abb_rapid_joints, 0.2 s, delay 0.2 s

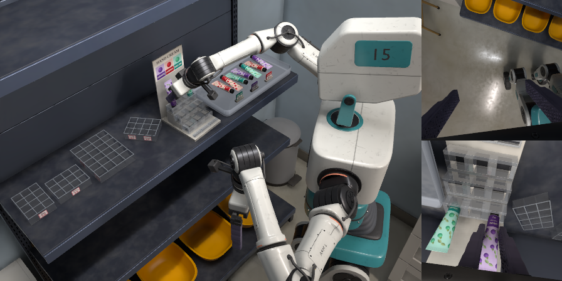R joints 124 6 -115 67 -92 80 -100, 659 -96 1129, 59 -28 -76, 39 92 -3, 26. L joints 139 79 -98 127 -56 115 -124, 269 331 1106, 0 0 -100, 0 -100 0, 128. Torso joints 343. Base. Camera 93 974 2079, 27 -66 -70, -94 -33 -4
T_ROB_R: MoveAbsJ [123.6,5.7,-114.7,67.0,-91.6,79.5,-99.9], vmax, fine, tool0;
T_ROB_R: g_MoveTo 26.3;
T_ROB_L: MoveAbsJ [139.1,78.6,-97.7,126.9,-55.8,115.2,-124.4], vmax, fine, tool0;
T_ROB_L: g_MoveTo 128.0;
Set_torso [342.6];
Set_base [0.0,0.0,0.0];

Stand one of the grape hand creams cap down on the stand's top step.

T_ROB_R: MoveAbsJ [125.1,5.8,-118.9,78.0,-100.3,76.7,-87.0], vmax, fine, tool0;
T_ROB_R: g_MoveTo 41.3;
